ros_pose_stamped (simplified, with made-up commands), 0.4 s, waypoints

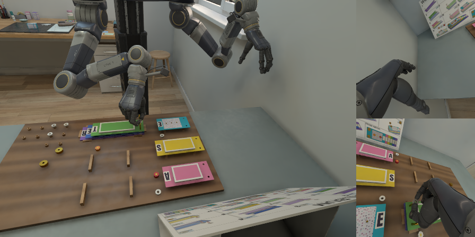R 482 -154 866, 10 10 -99, 71 -70 0, 3, tips 18 33 106, 18 59 108, 6 43 68, -10 41 61, -22 40 55. L 495 337 1032, 4 1 -100, -99 -10 -4, 96, tips 15 12 123, 21 -106 124, 4 -106 125, -13 -107 122, -28 -104 102. Base. Camera 1000 -305 1311, -67 41 -62, 47 88 8
right_pose: {position: {x: 0.4824, y: -0.1544, z: 0.8659}, orientation: {x: -0.921, y: -0.384, z: -0.065, w: 0.026}}
right_gripper: {position: 0.0030}
right_thumb: {thumb_x: 0.0178, thumb_y: 0.0333, thumb_z: 0.1059}
right_index: {index_x: 0.0181, index_y: 0.0592, index_z: 0.1079}
right_middle: {middle_x: 0.0063, middle_y: 0.0434, middle_z: 0.0684}
right_ring: {ring_x: -0.0103, ring_y: 0.0406, ring_z: 0.0608}
right_little: {little_x: -0.0216, little_y: 0.0401, little_z: 0.0551}
left_pose: {position: {x: 0.4950, y: 0.3370, z: 1.0324}, orientation: {x: -0.743, y: 0.669, z: -0.011, w: 0.016}}
left_gripper: {position: 0.0960}
left_thumb: {thumb_x: 0.0151, thumb_y: 0.0120, thumb_z: 0.1231}
left_index: {index_x: 0.0211, index_y: -0.1057, index_z: 0.1242}
left_middle: {middle_x: 0.0040, middle_y: -0.1062, middle_z: 0.1253}
left_ring: {ring_x: -0.0125, ring_y: -0.1069, ring_z: 0.1216}
left_little: {little_x: -0.0281, little_y: -0.1044, little_z: 0.1022}
base: {forward: 0.0000, left: 0.0000, turn_left: 0.000}

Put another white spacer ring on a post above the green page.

right_pose: {position: {x: 0.4829, y: -0.1539, z: 0.8589}, orientation: {x: -0.921, y: -0.384, z: -0.065, w: 0.025}}
right_gripper: {position: 0.0006}
right_thumb: {thumb_x: 0.0176, thumb_y: 0.0336, thumb_z: 0.1054}
right_index: {index_x: 0.0182, index_y: 0.0561, index_z: 0.1065}
right_middle: {middle_x: 0.0063, middle_y: 0.0434, middle_z: 0.0686}
right_ring: {ring_x: -0.0105, ring_y: 0.0409, ring_z: 0.0607}
right_little: {little_x: -0.0211, little_y: 0.0396, little_z: 0.0555}
left_pose: {position: {x: 0.4950, y: 0.3372, z: 1.0323}, orientation: {x: -0.743, y: 0.669, z: -0.011, w: 0.016}}
left_thumb: {thumb_x: 0.0150, thumb_y: 0.0120, thumb_z: 0.1231}
base: {forward: 0.0001, left: 0.0002, turn_left: 0.000}
